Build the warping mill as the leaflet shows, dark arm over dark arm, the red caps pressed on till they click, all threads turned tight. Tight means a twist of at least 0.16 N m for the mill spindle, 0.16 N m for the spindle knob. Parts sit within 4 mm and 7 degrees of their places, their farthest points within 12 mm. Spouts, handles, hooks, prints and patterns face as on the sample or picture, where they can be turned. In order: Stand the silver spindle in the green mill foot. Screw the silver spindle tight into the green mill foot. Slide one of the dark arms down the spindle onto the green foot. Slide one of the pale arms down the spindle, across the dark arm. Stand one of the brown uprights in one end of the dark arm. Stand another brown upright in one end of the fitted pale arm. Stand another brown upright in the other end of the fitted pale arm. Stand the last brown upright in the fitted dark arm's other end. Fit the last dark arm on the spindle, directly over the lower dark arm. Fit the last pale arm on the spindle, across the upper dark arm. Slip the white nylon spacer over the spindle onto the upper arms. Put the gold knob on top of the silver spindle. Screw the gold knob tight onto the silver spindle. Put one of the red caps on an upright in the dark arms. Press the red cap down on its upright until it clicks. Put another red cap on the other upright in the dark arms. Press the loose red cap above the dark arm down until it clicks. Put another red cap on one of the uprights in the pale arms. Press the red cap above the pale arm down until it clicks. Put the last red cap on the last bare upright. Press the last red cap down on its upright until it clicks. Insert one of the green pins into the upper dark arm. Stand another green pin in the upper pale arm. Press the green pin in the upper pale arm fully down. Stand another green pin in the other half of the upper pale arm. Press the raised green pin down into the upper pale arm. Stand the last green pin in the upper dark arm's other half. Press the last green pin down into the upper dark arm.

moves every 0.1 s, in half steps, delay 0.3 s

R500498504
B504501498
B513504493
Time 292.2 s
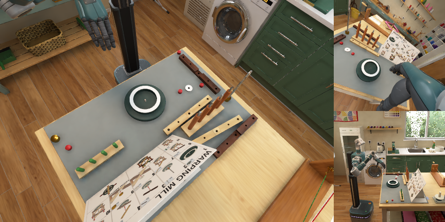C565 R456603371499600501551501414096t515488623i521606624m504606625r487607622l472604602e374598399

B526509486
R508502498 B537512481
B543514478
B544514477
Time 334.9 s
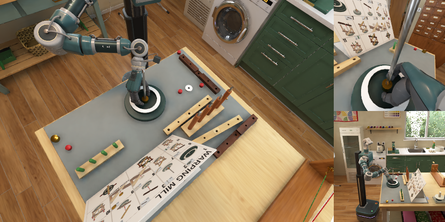C565 R491668345537590477447500415041t515519624i524575625m506575625r490541562l478540556e405618378

R500498496500408500500r500500502l501500501
R500496496498424500500e459456524
R502498498500432500500r500499501
R504496496500438498500l500499501
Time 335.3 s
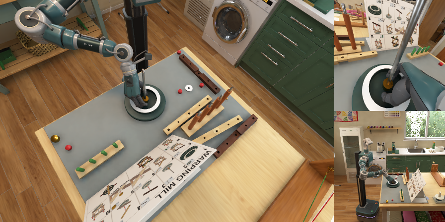C565 R490668345542591501501501400041t515519624i524575625m506575625r490541564l478540558e391611384

R502496498500446498500e506468492
R502498498500450500500e511466486
R502498498498452500500
R504498500500452500500
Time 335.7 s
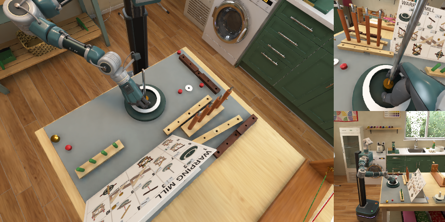C565 R491668344537591520548500412041t515519624i524575625m506575625r490540566l478539560e386604387

R504498500500446500500
R506498502500438500500
R508498502500434500500e549520468
R508498502500422500500e568522459
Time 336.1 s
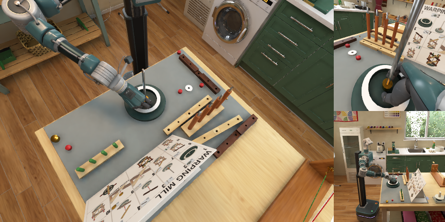C565 R490668344527591532576500435041t515519624i524575625m506575625r490540566l478539560e389600384

R510498504500406500500e592520452
R510498504500396500500
R510496504498394500500
R508498508498394500500
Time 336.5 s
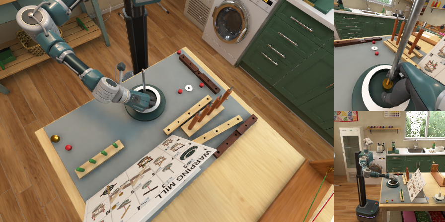C565 R491668343507591542599500483041t515519624i524575625m506575625r490540566l478539560e400605377

R506498510498394502500e639500473
R504498508498406504500e620490485
R504498506498424504500e594492494
R500498506500452502500
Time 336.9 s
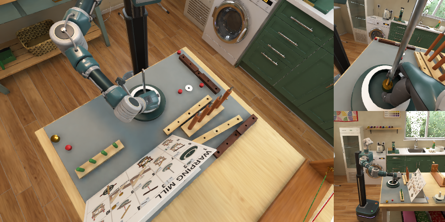C565 R492668344477591534581499558041t515519624i524575625m506575625r490540566l478539560e426608367

R500498504500480502500
hold
hold
Rt500502500i500499500m500499500
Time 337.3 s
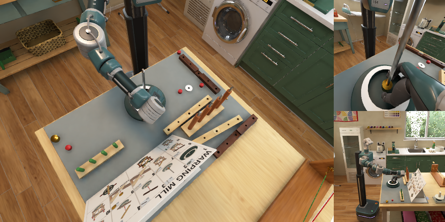C565 R492668344463591520546500589041t515519624i524575625m506575625r490540566l478539560e445607365

Rt500505500i500495500m500495500
Rt500505500
Rt500505500i500495500m500495500
Rt500505500i500495500m500495500
Rt500504500i500495500m500495500
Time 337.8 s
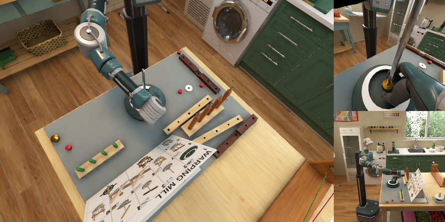C565 R492668344462591519545500589038t515520624i524573625m506573625r490540566l478539560e446607365

Rt500499500i500495500m500495500
Rt501505499i499498499m500498499l501500499
Rt501513497i499496499m500496498r500500498l501501498
Rt502519495i499493498m500494497r500500497l501500497
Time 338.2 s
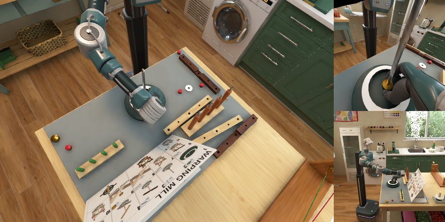C565 R492668344462591519545500589028t515525625i524567626m506568626r490540566l478539560e446607365

Ri499492498m500493497r500500497l501500497
R500498502500518500500t502518495i499490497m500491497r500500497l501500497
R498498502498544500500t502517495r500500497
R496500500498572498500r500500497l500500498
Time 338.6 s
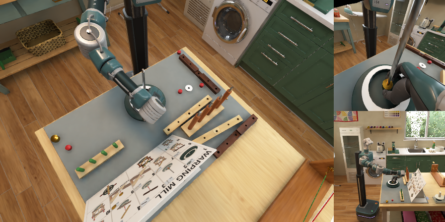C565 R492668344462591519545500589025t515526624i524567626m506567625r490540564l479539558e446607365

R494500498500594498500i498491498r500500497l500500498e394502510
R492500498500604498500
R492500500500606498500r500501497l500501498
R492500502500608498500e368492547
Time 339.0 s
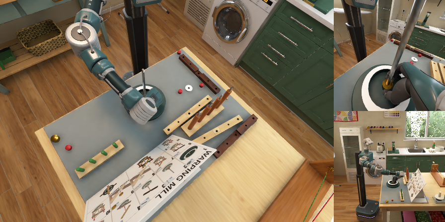C565 R492668343470591529570501571024t514527624i524566625m506566625r490540561l479539555e436608366

R492500502500608500500e380480553
R492500504500594500500r500501499l500501499e404474550
R494500504498578498500e435470537
R496500504498568500500
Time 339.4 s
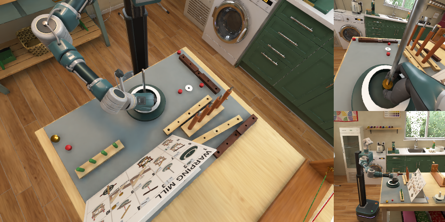C565 R491668343499591542600500501024t514527624i524567626m506566625r490541557l479540552e408607373

R496500506500562500500t503517496r499501499l500501499
R498500506500554498500
R498500506500548498500
R498500508500546500500e485510515
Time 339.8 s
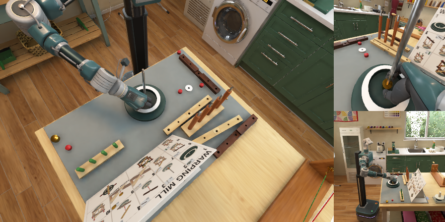C565 R490668343524591534582500443024t514527624i524567626m506566625r490541557l478541551e392600382

R500500508500546500500e483530517
R500500508500554500500e489544514
R500502508500564500500e498550508
R500502508500572500500e510554500
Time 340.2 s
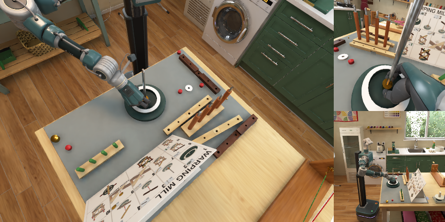C565 R490668344535591523556500417024t515527624i524567626m506566625r490542556l478542551e388598385

R500500508500584500500
R502500510500598500500
R504500508500592500500
R504500508500574500500e577538463
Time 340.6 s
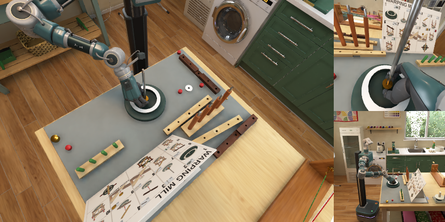C565 R490668344542591506514500401024t515527624i524567626m506566625r490542556l478542551e387608387

R502498506500546500500
hold
R500500502500504502500
Rt504513497i499492498m500495499r500501500
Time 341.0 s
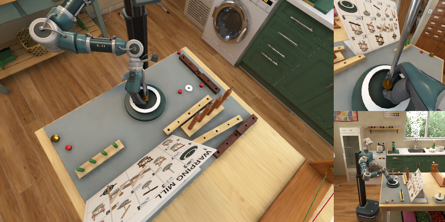C565 R490668345538590480452500412024t514527624i524567626m506566625r490542556l478542551e402618379

Rt503510498i499494498m500496499
Rt501504499i499497499m500498499
Rt499500500i500501500m500500499r500499500
Rt499499500i500501500m500501500
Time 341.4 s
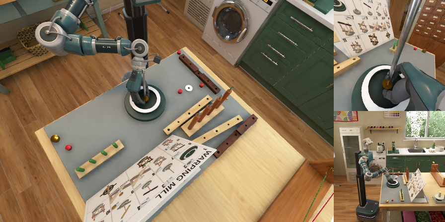C565 R490668345536590477445500416024t515527624i524567626m506566625r490542556l478542551e405620378

Rt500499500i500502500m500502500
Rt500499500i500502500m500503500
Rt500496500i500505500m500505500l500500501
Rt500493499i500507500m500507500r500498503l500499501
Rt501495500i500505500r500499506l501498505
Rr500499505l501497505
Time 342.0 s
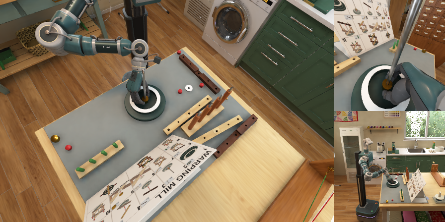C565 R490668345536590477445500416029t514524625i524569626m506568625r490542556l478542551e405620378

Rl501499505
R500500502500480500500r500500502l501500504
R500500500500452500500t500501500r500500502l500501503
R498500496500424500500r500500502l500500502
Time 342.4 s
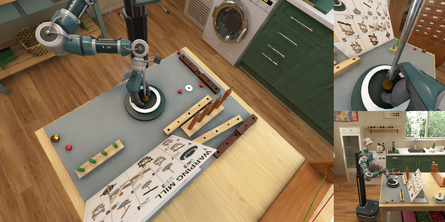C565 R490668345536591477445500416042t515518625i524575626m506575625r490540561l478539555e405620378

R498500496500406502500r500500502e416450545
R500498496500408500500r500500502e437444534
R502496498500418498500r500500502e463444519
R502496498500426498500e484444505
